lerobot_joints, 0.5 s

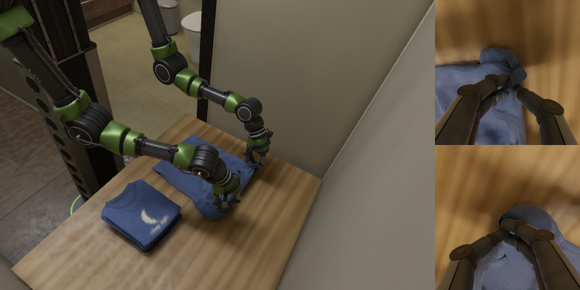R joints -18 18 72 10 -48 162, 629 -33 73, 6 0 -100, -86 -51 -5, 0, tips 0 -7 144, 12 0 146, -12 0 146. L joints -2 15 78 12 -53 161, 629 189 73, 1 0 -100, 96 -28 1, 0, tips 0 8 146, 12 -4 147, -12 -4 146. Torso joints 732. Base. Camera 800 -507 903, -30 61 -73, 85 52 9
{"right_j1.pos": -17.7, "right_j2.pos": 18.2, "right_j3.pos": 72.1, "right_j4.pos": 10.2, "right_j5.pos": -48.2, "right_j6.pos": 162.2, "right_grip.pos": 0, "right_thumb_x.pos": 0.0, "right_thumb_y.pos": -6.9, "right_thumb_z.pos": 143.7, "right_index_x.pos": 11.5, "right_index_y.pos": 0.1, "right_index_z.pos": 146.2, "right_middle_x.pos": -11.5, "right_middle_y.pos": 0.5, "right_middle_z.pos": 145.7, "left_j1.pos": -1.5, "left_j2.pos": 14.7, "left_j3.pos": 77.6, "left_j4.pos": 11.7, "left_j5.pos": -53.1, "left_j6.pos": 161.2, "left_grip.pos": 0, "left_thumb_x.pos": 0.0, "left_thumb_y.pos": 8.0, "left_thumb_z.pos": 145.7, "left_index_x.pos": 11.5, "left_index_y.pos": -3.7, "left_index_z.pos": 146.6, "left_middle_x.pos": -11.5, "left_middle_y.pos": -4.0, "left_middle_z.pos": 146.3, "t1.pos": 732.0, "forward.pos": 0.0, "left.pos": 0.0, "turn_left.pos": 0.0}

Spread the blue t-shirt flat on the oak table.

{"right_j1.pos": -16.3, "right_j2.pos": 24.1, "right_j3.pos": 58.8, "right_j4.pos": 11.2, "right_j5.pos": -40.4, "right_j6.pos": 160.7, "right_grip.pos": 0, "right_thumb_x.pos": 0.0, "right_thumb_y.pos": 23.6, "right_thumb_z.pos": 123.1, "right_index_x.pos": 11.5, "right_index_y.pos": -26.0, "right_index_z.pos": 129.8, "right_middle_x.pos": -11.5, "right_middle_y.pos": -24.3, "right_middle_z.pos": 129.9, "left_j1.pos": -2.8, "left_j2.pos": 21.7, "left_j3.pos": 63.2, "left_j4.pos": 9.3, "left_j5.pos": -45.8, "left_j6.pos": 165.3, "left_grip.pos": 0, "left_thumb_x.pos": 0.0, "left_thumb_y.pos": -27.2, "left_thumb_z.pos": 121.2, "left_index_x.pos": 11.5, "left_index_y.pos": 24.1, "left_index_z.pos": 129.5, "left_middle_x.pos": -11.5, "left_middle_y.pos": 22.1, "left_middle_z.pos": 130.1, "t1.pos": 732.0, "forward.pos": -0.2, "left.pos": 0.0, "turn_left.pos": 0.0}
